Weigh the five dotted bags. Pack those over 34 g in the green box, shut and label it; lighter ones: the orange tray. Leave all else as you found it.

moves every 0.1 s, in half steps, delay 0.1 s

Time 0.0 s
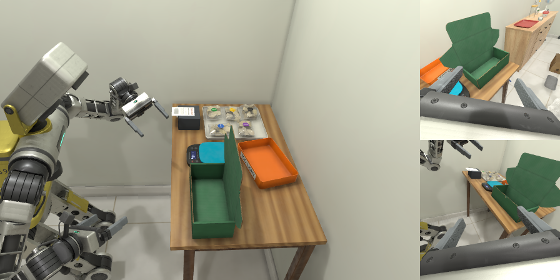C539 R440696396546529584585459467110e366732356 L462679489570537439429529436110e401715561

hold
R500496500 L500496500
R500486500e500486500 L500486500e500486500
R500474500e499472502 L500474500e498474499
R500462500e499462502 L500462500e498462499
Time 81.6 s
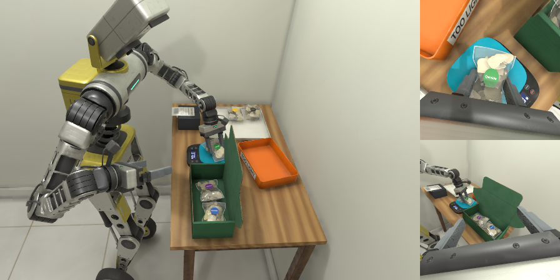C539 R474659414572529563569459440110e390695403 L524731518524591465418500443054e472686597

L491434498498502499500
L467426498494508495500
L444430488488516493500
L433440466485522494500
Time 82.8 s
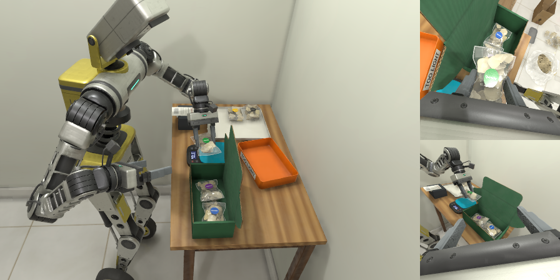C539 R474659414572529563569459440110e390695403 L511696482516584448405498469054e491686575

L507482393
L509490394500500497500
L512506400
L519528414
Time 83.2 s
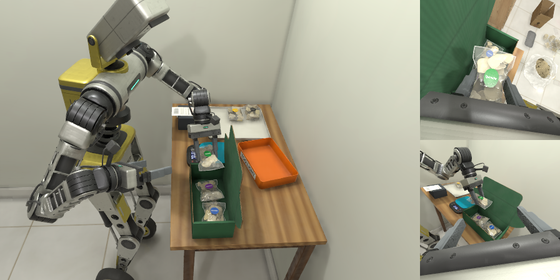C539 R474659414572529563569459440110e390695403 L512693458516584448405500469054e499684551

L521544438
L519550471e485518486
L514542495
L508522503
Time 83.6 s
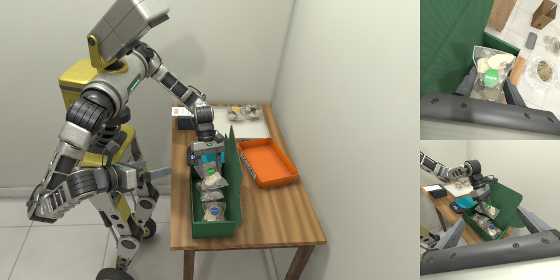C539 R474659414572529563569459440110e390695402 L516702447516584448405500469054e498684541

hold
hold
hold
L503526502
L508554506
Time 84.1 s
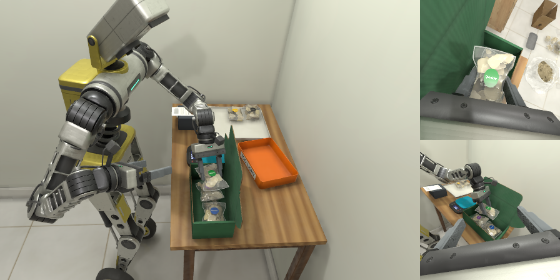C539 R474659414572529563569459440110e391695402 L516703447517584448405500469054e497685542

L508568506
L505568504
L504568501
L504564501
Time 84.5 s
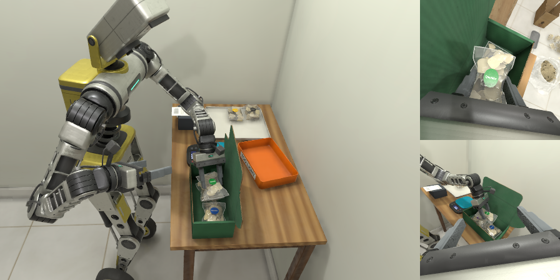C539 R474659414572529563569459440110e391695402 L518717448517584448405500469054e494690545

L502552501
L502536501
L500524500
L500518500
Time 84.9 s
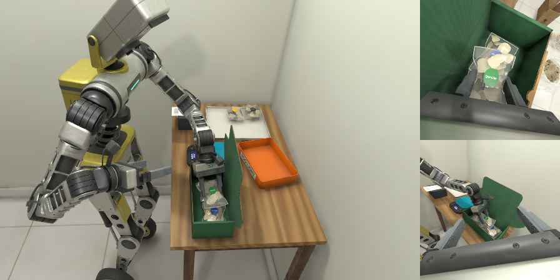C539 R474659414572529563569459440110e391695402 L518728448517584448405500469054e491693546

L500516500
L500514500500500500521
hold
L500504500
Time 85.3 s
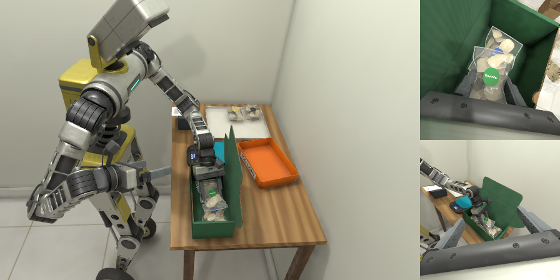C539 R474659414572529563569459440110e391695402 L518732448517584448405500469069e490693546

hold
hold
hold
hold
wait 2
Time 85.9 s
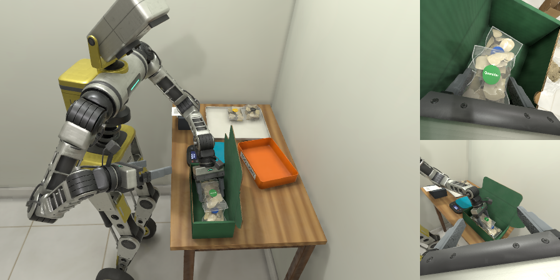C539 R474659414572529563569459440110e391695402 L518732448517584448405500469075e490694546

hold
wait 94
L500462500
L497424500
L494402501
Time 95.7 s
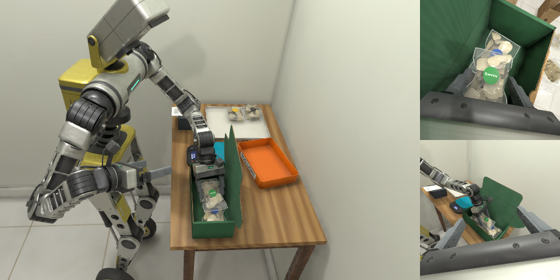C539 R474659414572529563569459440110e391695402 L518726448517584448405500469075e491693546

L490398500e524476485
L483396503
L476402512
L478426546502502501500
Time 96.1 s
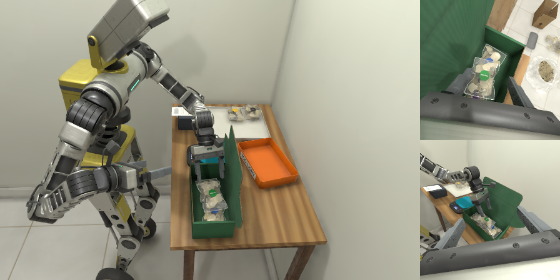C539 R474659414572529563569459440110e391695402 L515704449517584448405500469075e496687544

L485452581502504501500
L489474599503504502500
L491488606503504502500
L495496608503504502500e480502595
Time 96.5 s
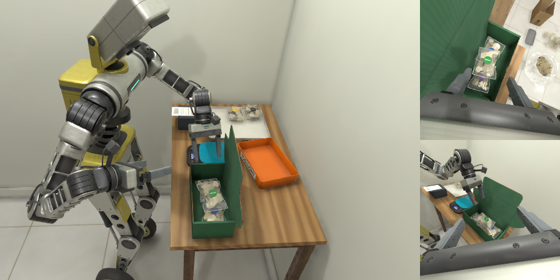C539 R474659414572529563569459440110e391695402 L512694467515585449404500471075e499684554

L496500609503506502500e471500596
L499504609504506501500
L502506608504504501500
L505508608503504502500
